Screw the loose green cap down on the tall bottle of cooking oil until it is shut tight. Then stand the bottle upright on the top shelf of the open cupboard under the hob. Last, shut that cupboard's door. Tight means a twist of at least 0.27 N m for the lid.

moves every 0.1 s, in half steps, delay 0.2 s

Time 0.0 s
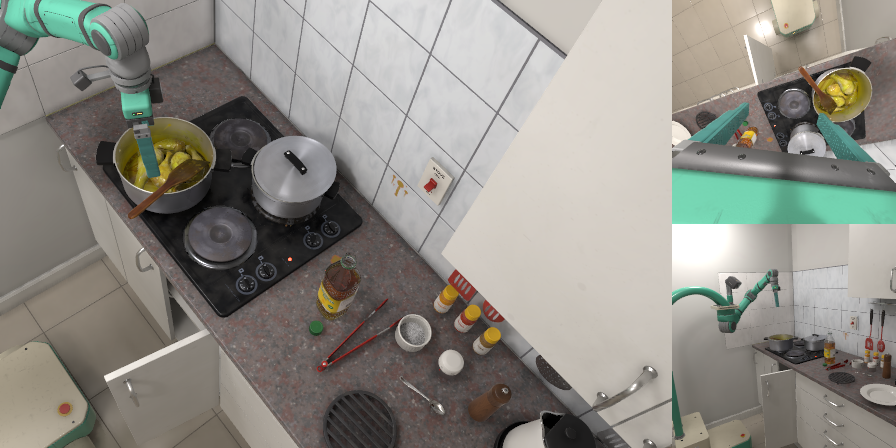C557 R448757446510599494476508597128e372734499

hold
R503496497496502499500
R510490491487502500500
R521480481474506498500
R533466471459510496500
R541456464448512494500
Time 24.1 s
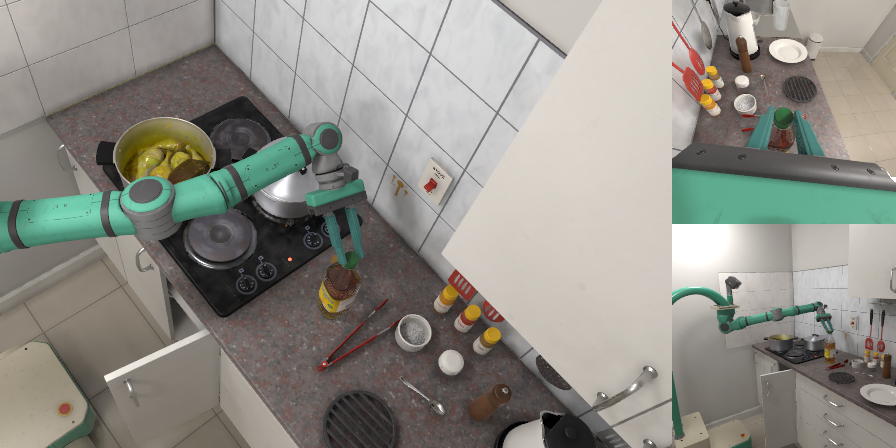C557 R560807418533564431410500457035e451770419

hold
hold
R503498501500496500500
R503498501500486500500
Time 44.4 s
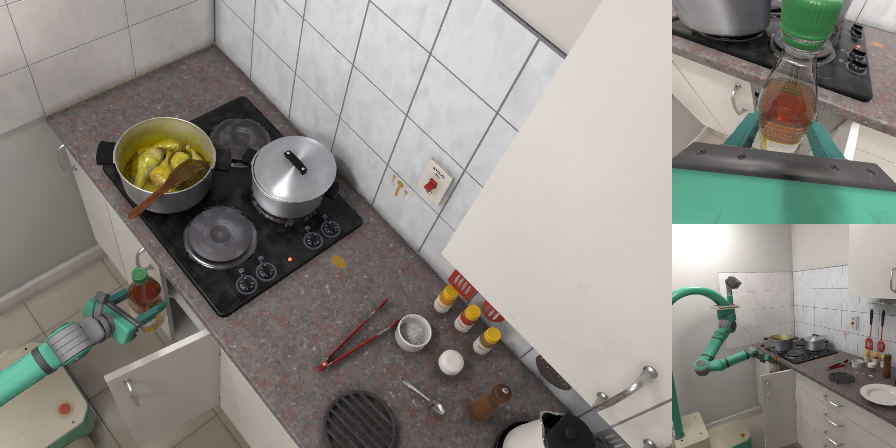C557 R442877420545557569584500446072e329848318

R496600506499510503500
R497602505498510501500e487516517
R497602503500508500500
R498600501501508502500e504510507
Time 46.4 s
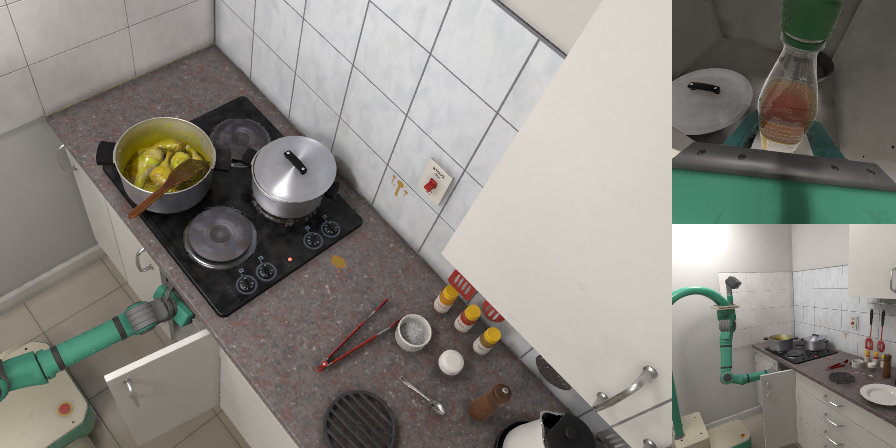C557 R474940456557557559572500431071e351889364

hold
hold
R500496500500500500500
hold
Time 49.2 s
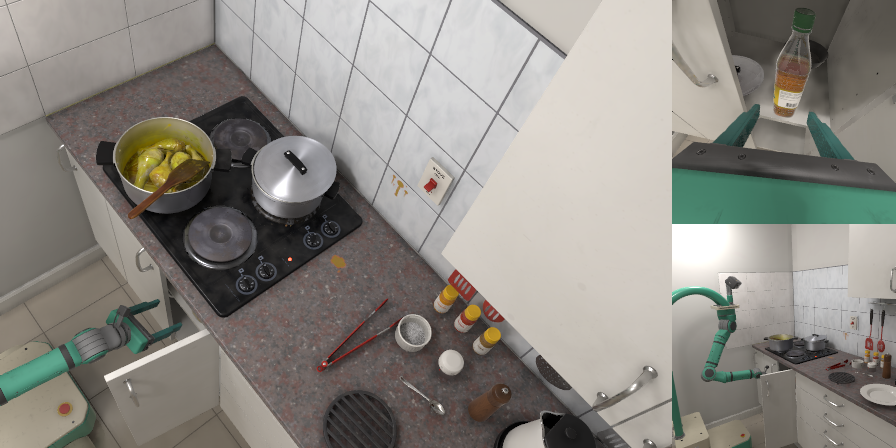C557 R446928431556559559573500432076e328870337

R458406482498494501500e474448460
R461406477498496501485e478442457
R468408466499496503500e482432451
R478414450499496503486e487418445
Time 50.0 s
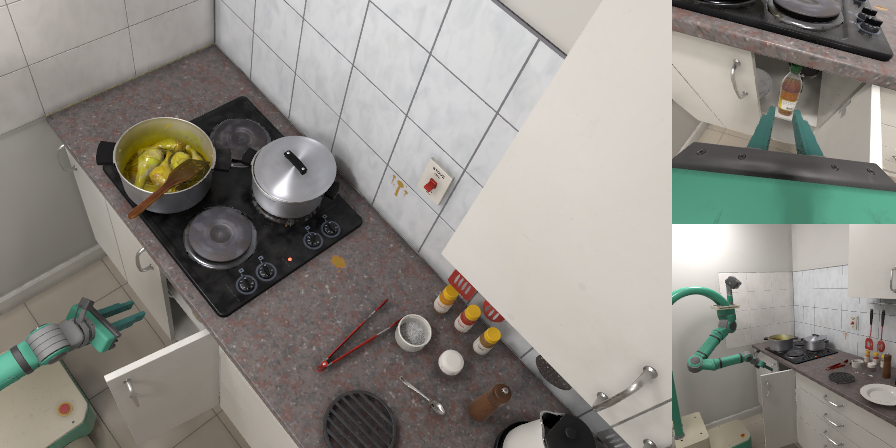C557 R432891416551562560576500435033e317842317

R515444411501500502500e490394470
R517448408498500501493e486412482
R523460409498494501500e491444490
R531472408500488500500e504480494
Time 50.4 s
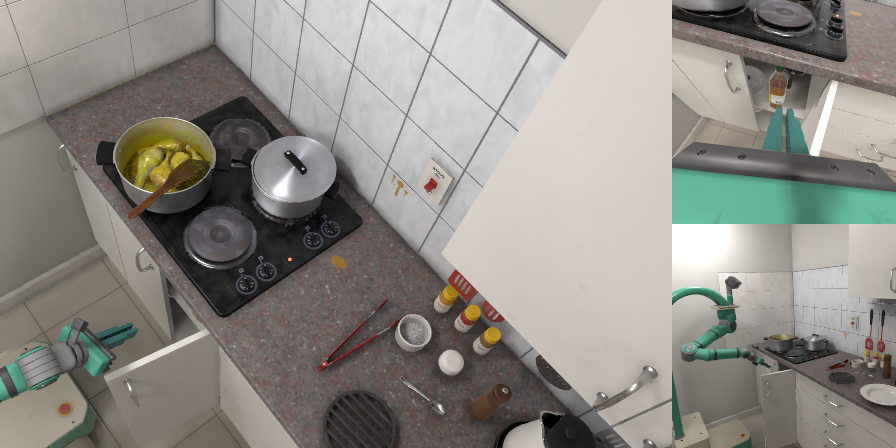C557 R434877395550564559576500435000e315817308

R541488411500480500500e528512495
R546504416500474500500e551532494
R546526428502474499500e561542495
R537548444502478499500e559544500
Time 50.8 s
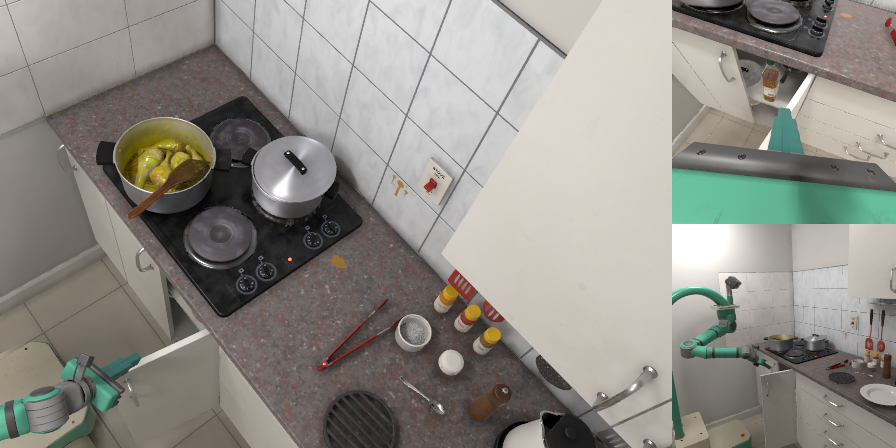C557 R441872374542565563583500445000e317811306

R517568474500488500500e535544505
R500574500497496499500e511540509
R494562508e499530511
R496542508
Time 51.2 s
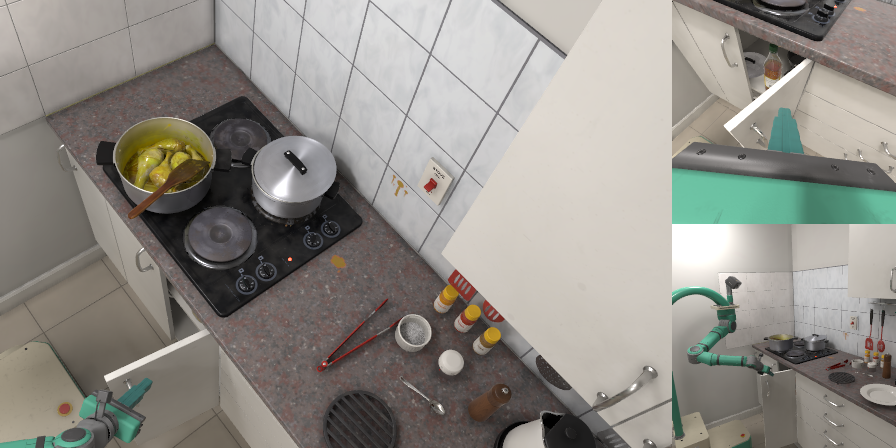C557 R447883365533564570590501456000e328821306

R497522505
hold
hold
hold
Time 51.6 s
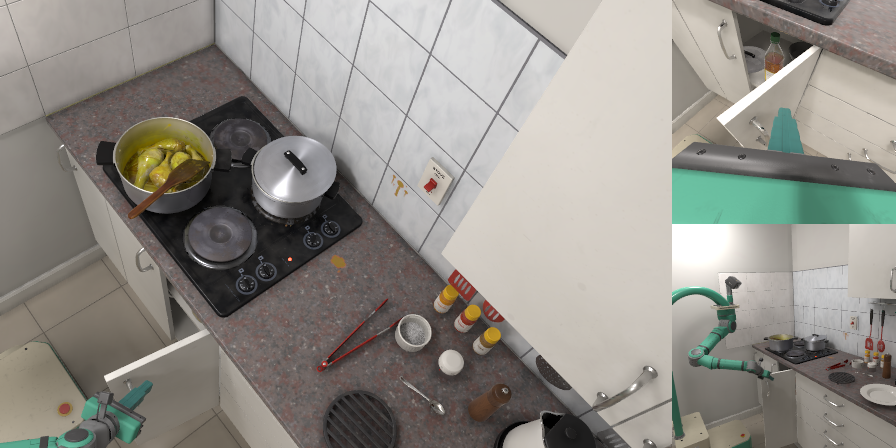C557 R446891366534564569590500456000e328826307

R492500513
R484500528
R478500536
R476502543500502500500e482496502
R471506553e480494502
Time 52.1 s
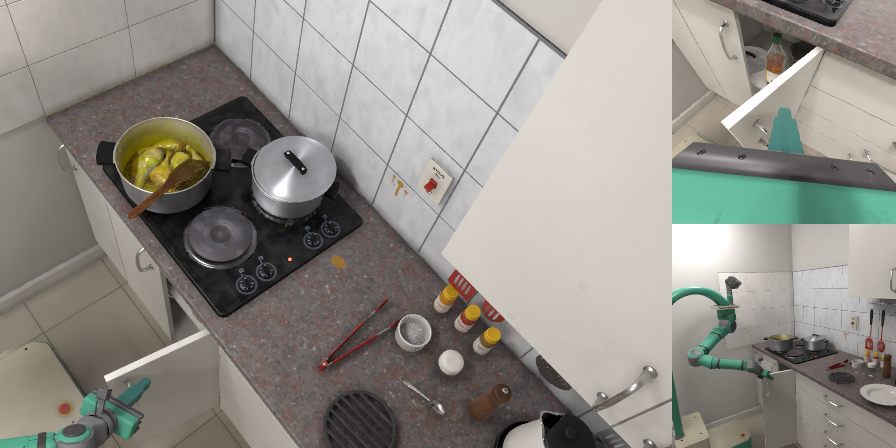C557 R445891368534564569590499456000e327826308

R466508565501504502500e480498504
R473510572e486500502
R478510574500504500500e496502501
R485510576500504500500e506504500
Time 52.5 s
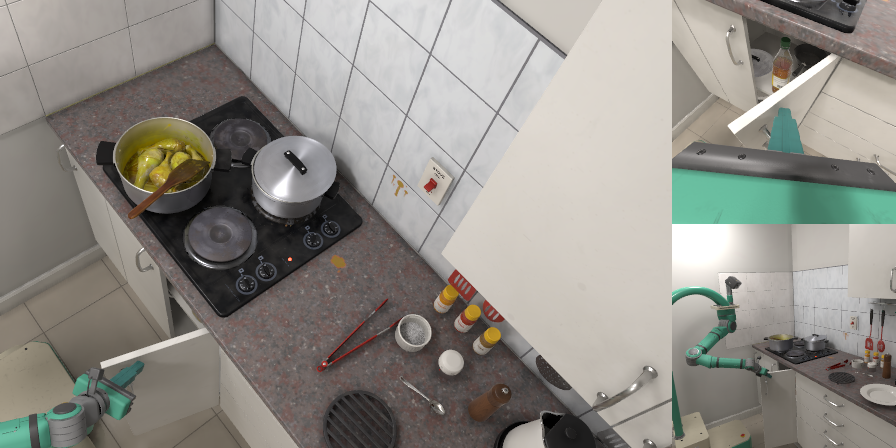C557 R438892381535564568589500454000e322825308

R489508577500504500500e516508499
R497508575500504500500e525514500
R502508573500504500500e532524502
R506508565500504500500
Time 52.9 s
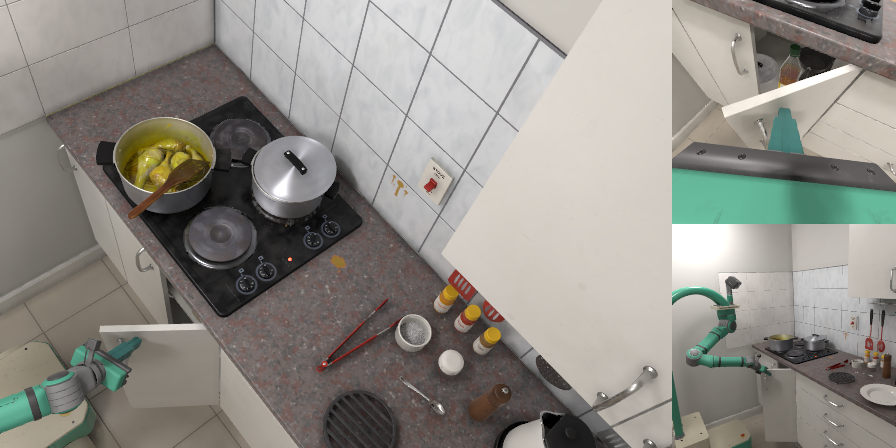C557 R435894395537564567587500452000e323826308

R511506560500504500500
R513506553500504500500
R514506550
R517504545500502500500
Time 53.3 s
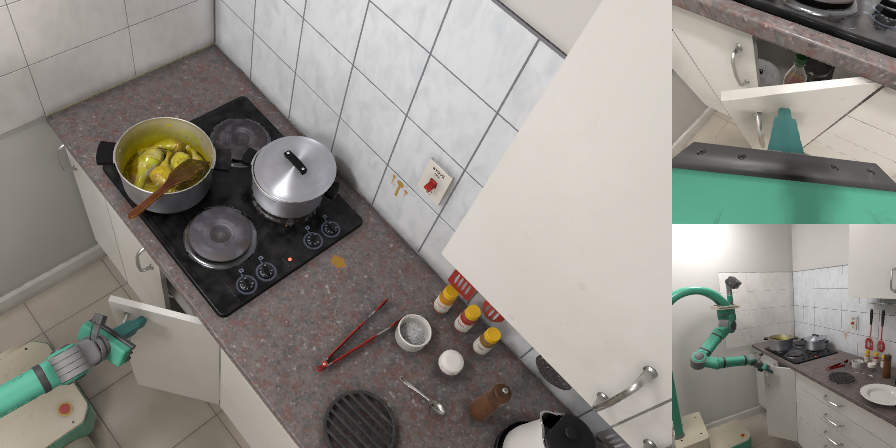C557 R436896412540564565586500448000e330833310

R519502540500504500500
R517500534
R517500532500502500500
R518500530
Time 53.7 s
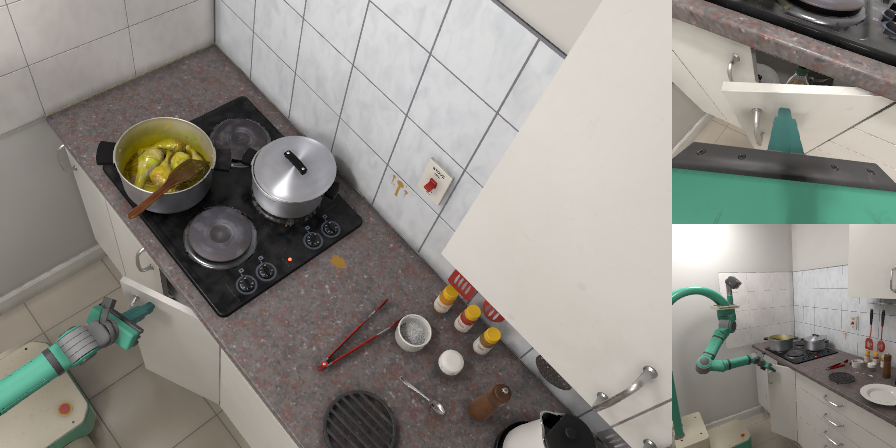C557 R439897421541564565585500447000e336844314

R517500526500502500500
R518500524
R517500522500502500500
R514500518500502500500
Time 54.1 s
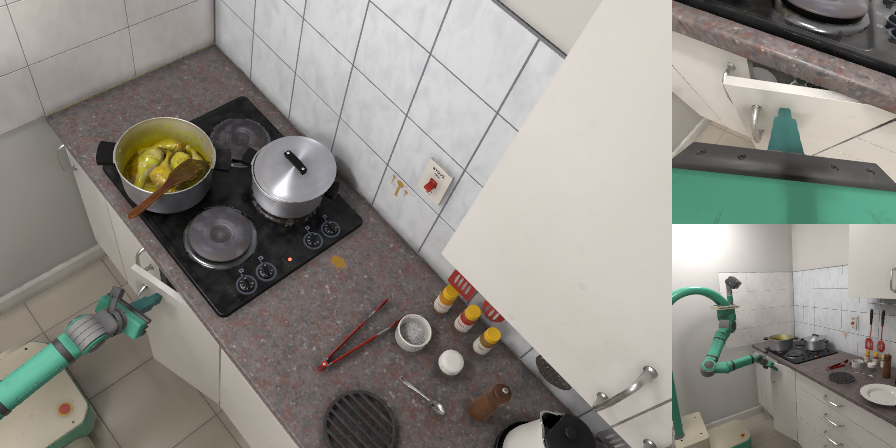C557 R443897429542564564584500445000e342850318

R513500515500502500500
R513500515
R513500515500502500500
R513500515
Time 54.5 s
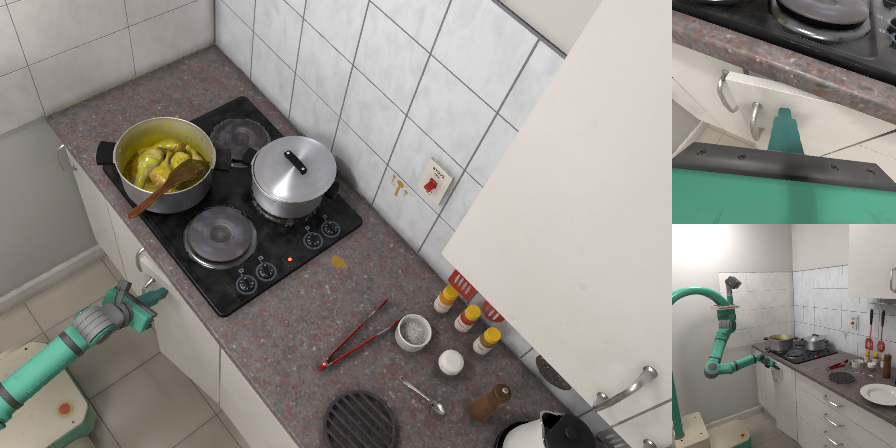C557 R447897433543564564583500444000e346855321

R511500513e511518515
R507500508
hold
hold
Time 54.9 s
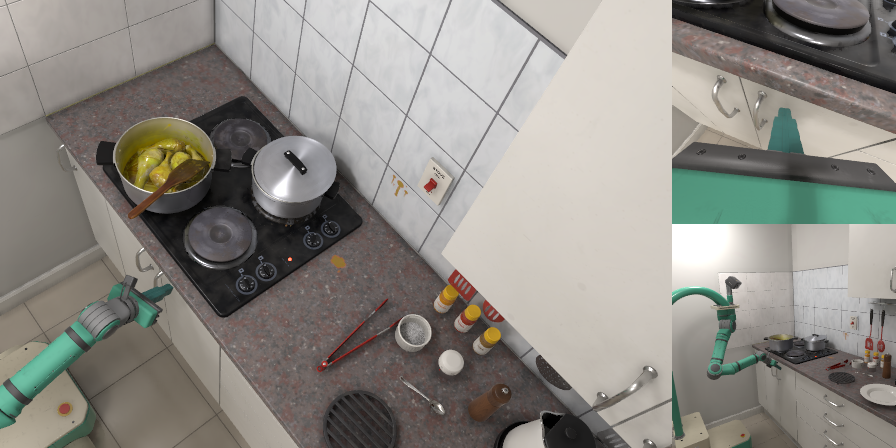C557 R449897436543564563583500444000e349858324

hold
R492494488500500500510
R481488475500500500521
R470478459
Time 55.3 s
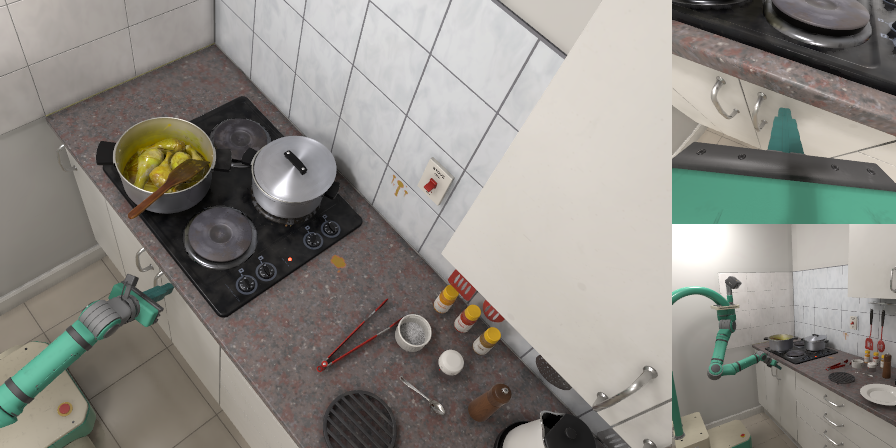C557 R449897436543564563583500444000e350859324

R464470447500500500540
R463464445500500500540
R466462452500500500539
R474468464
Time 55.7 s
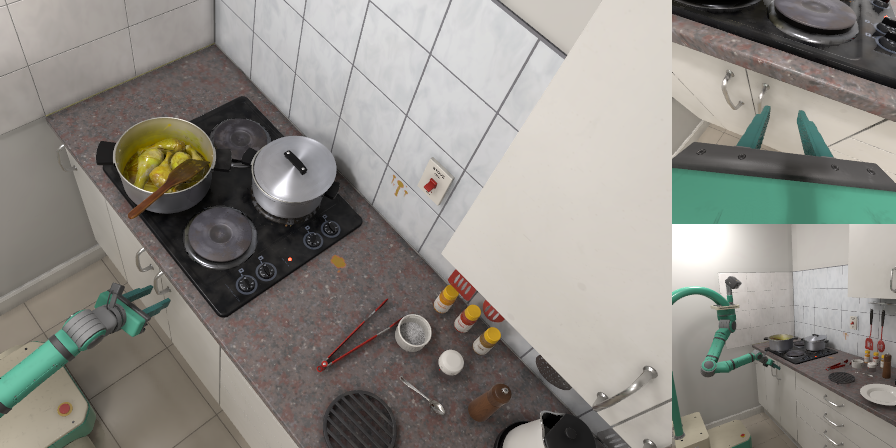C557 R443892426544564563582500443061e341850318

R484476476
R492486488
hold
hold
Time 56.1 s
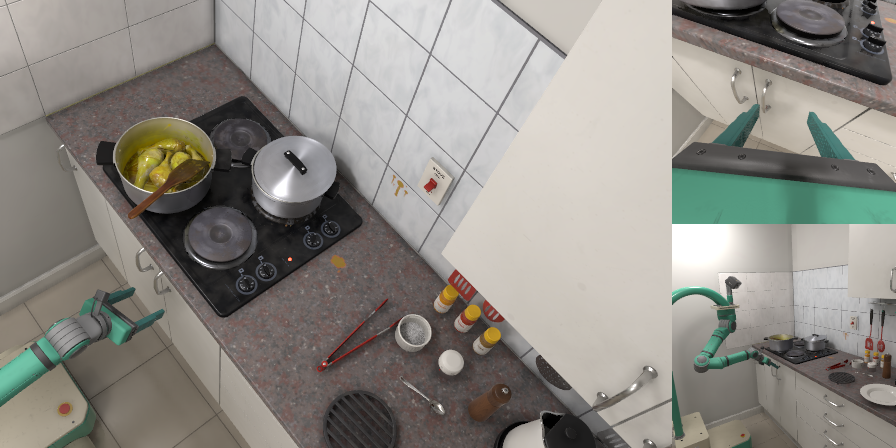C557 R438885419544564563582500443089e333839313

hold
hold
hold
hold
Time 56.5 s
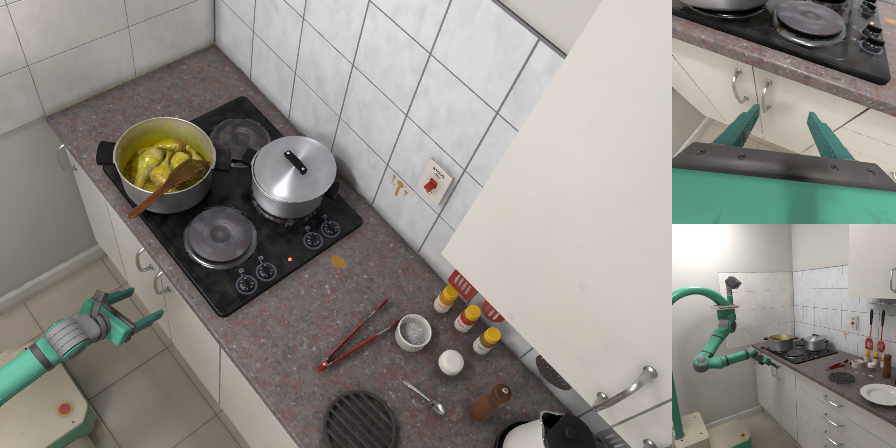C557 R438885419544564563582500443089e332839312

hold
hold
hold
hold
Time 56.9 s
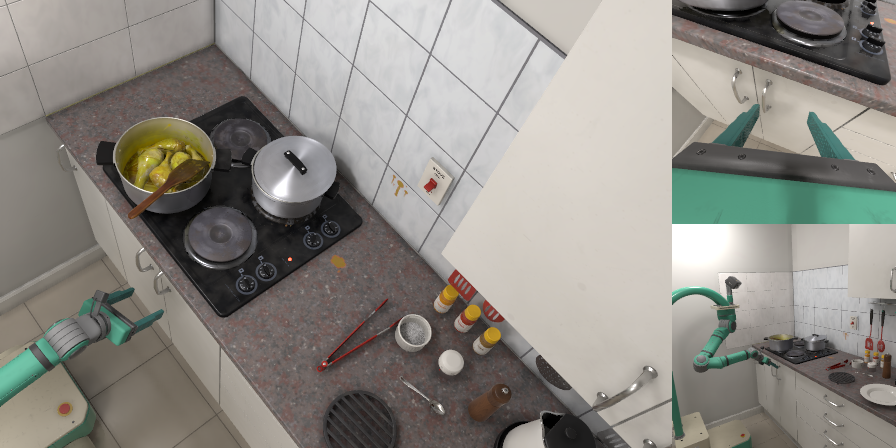C557 R438885419544564563582500443089e332839312

done
